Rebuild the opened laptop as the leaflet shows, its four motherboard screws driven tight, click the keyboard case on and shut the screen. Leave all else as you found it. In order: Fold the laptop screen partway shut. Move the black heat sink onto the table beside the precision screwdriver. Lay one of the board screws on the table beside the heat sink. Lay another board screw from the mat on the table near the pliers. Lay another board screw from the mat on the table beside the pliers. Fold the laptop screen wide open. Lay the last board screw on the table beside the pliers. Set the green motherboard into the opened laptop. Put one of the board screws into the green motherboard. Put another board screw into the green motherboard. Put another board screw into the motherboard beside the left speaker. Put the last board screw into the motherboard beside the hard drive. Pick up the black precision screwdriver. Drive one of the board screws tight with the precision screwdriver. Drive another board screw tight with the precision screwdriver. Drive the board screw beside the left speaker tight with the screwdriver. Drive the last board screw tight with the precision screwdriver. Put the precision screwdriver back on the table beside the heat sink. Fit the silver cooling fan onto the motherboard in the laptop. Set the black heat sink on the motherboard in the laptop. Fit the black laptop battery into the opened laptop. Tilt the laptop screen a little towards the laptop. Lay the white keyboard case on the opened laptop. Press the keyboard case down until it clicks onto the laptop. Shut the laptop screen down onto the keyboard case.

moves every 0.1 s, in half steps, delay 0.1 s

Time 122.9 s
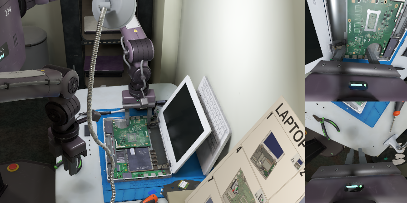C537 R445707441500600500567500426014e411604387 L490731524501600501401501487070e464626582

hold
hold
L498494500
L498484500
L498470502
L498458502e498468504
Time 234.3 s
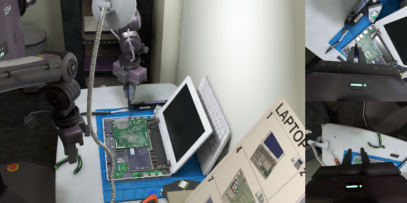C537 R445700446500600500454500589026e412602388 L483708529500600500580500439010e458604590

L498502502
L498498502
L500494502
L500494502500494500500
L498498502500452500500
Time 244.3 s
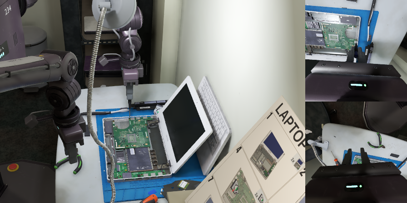C537 R446699446500600500454500589026e412602388 L483706529501600500475500597010e458613594

L500502502500392500500
L500508504500434500500e502504498
L500512502500478500500
L498512500
L498512502500508500500
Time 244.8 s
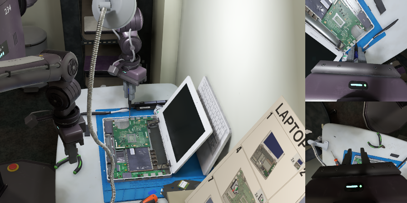C537 R445699446500600500454500589026e412602388 L483708529501600500423500564010e458613594

L498510502498550500500
L498510502498594500500
L498510502500614500500e500482494
L498510504502618500500e502478488
L498510504502618500500e502488492
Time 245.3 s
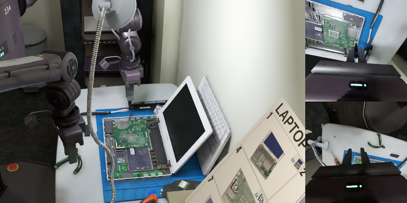C537 R445700446500600500454500589026e412602388 L483708529501600500482500598010e458612593

L498510504500618500500e500494496
L498510504500618500500
L498510504500616500500
L498510504502618500500
L498510504502618500500e502478486
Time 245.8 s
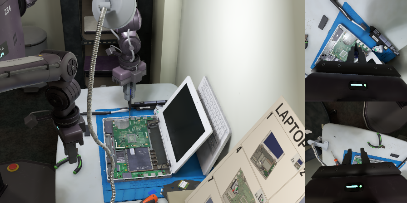C537 R445699446500600500454500589026e412602388 L483708529501600500586499551010e458608592

L498510504502618502500e502476484
L498510504502618502500e502488490
L498510504500618500500e500506502
L498510506500610500500e500508502
L498510504502568500500
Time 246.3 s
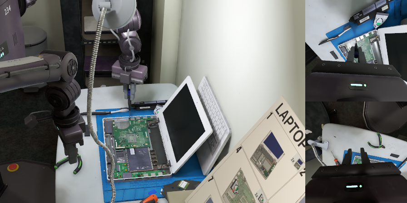C537 R445700446500600500454500589026e412602388 L483708529501600499590499456010e458605591

L498510504502524500500
hold
hold
hold
L498504504
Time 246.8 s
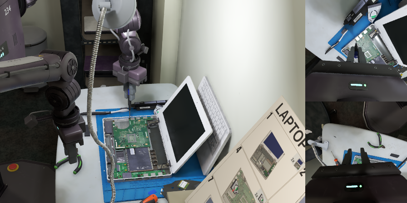C537 R445699446500600500454500589026e412602388 L483708529501600500579499439010e458605591

L498498504
L498494504
L498492502500492500500
L498496502498452500500
L498500502498408500500
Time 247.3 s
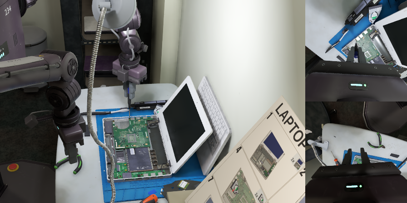C537 R445699446500600500454500589026e412602388 L483706529501600500588499453010e457606592

L498504502500388502500
L500502500500386500500e504512500
L500502500500386500500
L498502502498384500500
L498502502498384500500e498512508
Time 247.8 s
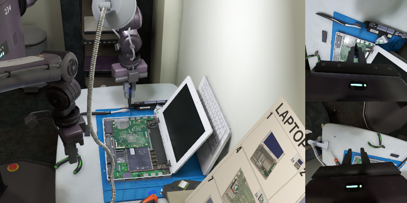C537 R445700446500600500454500589026e412602388 L482706529500600500582500557010e458611594

L498502502500386500500
L500502500500384500500
L500502500500384500500e502494496
L500502502500384500500e502486492
L500500500500386500500
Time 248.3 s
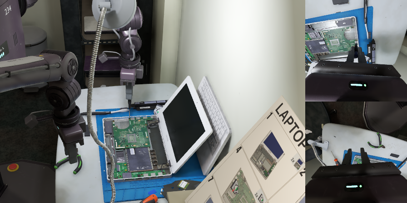C537 R446699446500600500454500589026e412602388 L483706529500600500486500599010e458612594

L498502502498386500500e500498498
L498504502498392500500e500490496
L500506502500432500500
L500512502
L500512502
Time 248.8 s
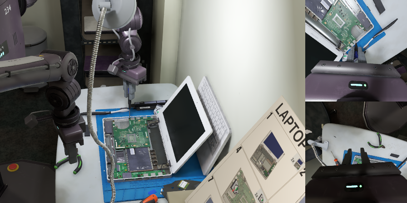C537 R445699446500600500454500589026e412602388 L483707529500600500423500564010e458612594

L498510502500508500500
L498510502500550500500
L498510502500594500500
L498510502500612500500e500482494
L498510504500618500500e500488494
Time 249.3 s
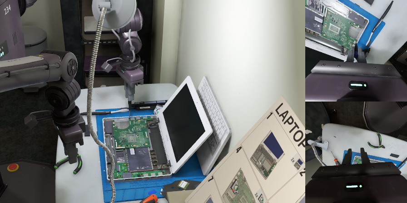C537 R445699446500600500454500589026e412602388 L483708529500600500460500592010e458612593

L498510504500618500500e500492496
L498510504500618500500e500488494
L498510504500618500500e500484492
L498510504500618500500e500482490
L498510504502618500500e500480492
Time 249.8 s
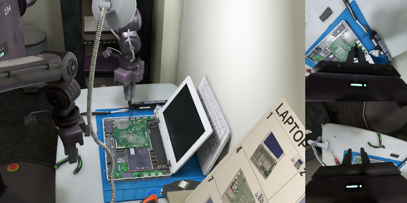C537 R445699446500600500454500589026e412602388 L483708529501600499565500576010e458608592

L498510504502618500500e502488490
L498510504502616500500e502500498
L498510506500618500500
L498510506500618502500
L498510504502610500500
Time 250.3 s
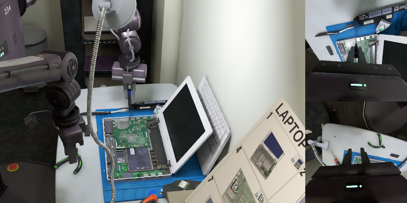C537 R445699446500600500454500589026e412602388 L483708529501600499597499476010e458605591

L498510504502568500500
L498510504
L498510504500506500500
hold
hold
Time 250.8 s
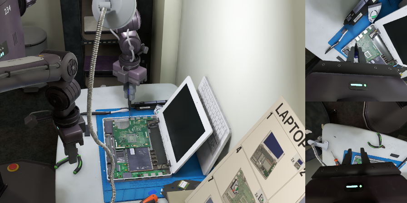C537 R445699446500600500454500589026e412602388 L483708529501600499579499439010e458603590

L498502504
L498496504
L498488502
L498486502500492500500
L500492500500454500500
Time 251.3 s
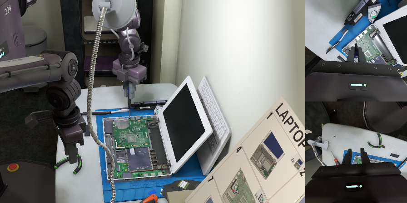C537 R446699446500600500454500589026e412602388 L483706529501600499580499440010e457602590

L502498500500414500500
L504498500500396502500
L506496498498394500500
L508494496500394500500
L508494496500392500500
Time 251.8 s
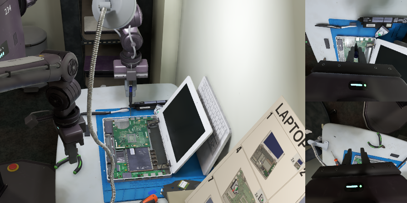C537 R445699446500600500454500589026e412602388 L484704529500600500595500530010e458607592

L510496494500392500500e504504496
L512496494498392500500
L512496494500392500500
L514498494500394500500e506498486
L516498492500394500500e506488482
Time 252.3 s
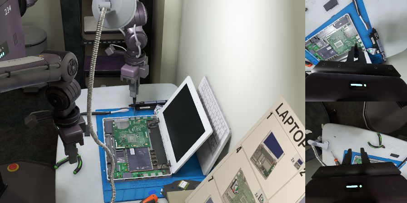C537 R445699446500600500454500589026e412602388 L487702527500600500532500595010e459610591

L516498490500392500500e506496488
L516500492498392500500e506494482
L514502492500392500500e506492484
L516500492500394500500e506502488
L514502494500392500500e506500484
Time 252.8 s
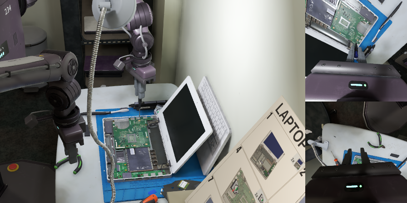C537 R445700446500600500454500589026e412602388 L493702524500600500428500569010e461609586

L514504494500392500500e504494488
L514504494500392498500e506504488
L512506496500394500500e504500490
L510506496498394500500e504498488
L508504496498392500500e504504492
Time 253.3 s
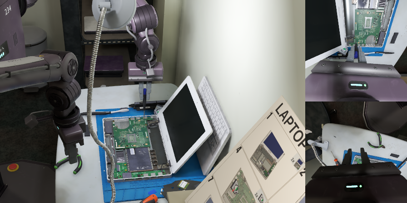C537 R446700446500600500454500589026e412602388 L496703522500600500401500484010e462609584

L506506498500392500500e504500488
L506508500500392500500
L502508500498400500500e502512500
L500506502498440500500
L500502502500480500500
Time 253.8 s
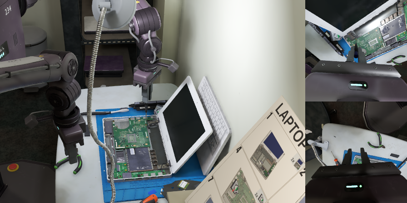C537 R446699446500600500454500589026e412602388 L498704521500600500459500409010e463612583

hold
hold
L498504502
L498510502
L498514502
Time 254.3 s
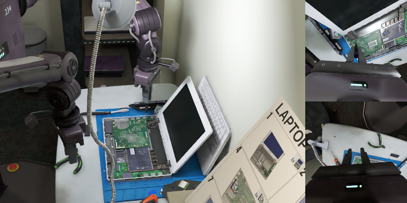C537 R445699446500600500454500589026e412602388 L498705521500600500461500408010e463612582

L498516502
L498514502
L500510500
L500508500
hold
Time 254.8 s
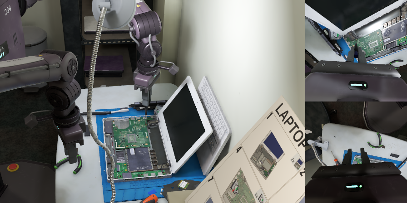C537 R445699446500600500454500589026e412602388 L498707521500600500461500408010e464613582

hold
L500510502498550500500
L500510502498598500500e498480496
L498510500500614498500e498474492
L498510500500616498500e498476492
